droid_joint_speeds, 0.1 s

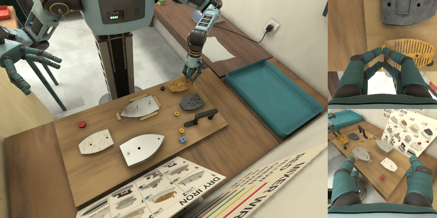R joints -28 27 70 137 -73 93 -132, 316 -358 1090, 66 57 -48, 68 -73 7, 112, tips 19 -66 131, 19 66 131, -19 66 131, -19 -66 131. L joints 20 71 -39 135 -125 83 -36, 372 259 879, 21 0 -98, 0 -100 0, 0, tips 19 6 130, 19 -6 130, -19 -6 130, -19 6 130. Torso joints 710. Base. Camera 803 -249 1507, -42 36 -83, 49 86 13

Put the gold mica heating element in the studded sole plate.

[0.00, 0.00, 0.00, 0.00, 0.00, 0.00, 0.00, 0.00, 0.000, 0.000, 0.000, 0.000, 0.000, 0.000, 0.000, 0.000, 0.000, 0.000, 0.000, 0.000, 0.49, -1.01, -0.42, -0.10, -0.40, 0.80, 0.33, 1.00, 0.000, 0.000, 0.000, 0.000, 0.000, 0.000, 0.000, 0.000, 0.000, 0.000, 0.000, 0.000, 0.000, 0.000, 0.000, 0.00]
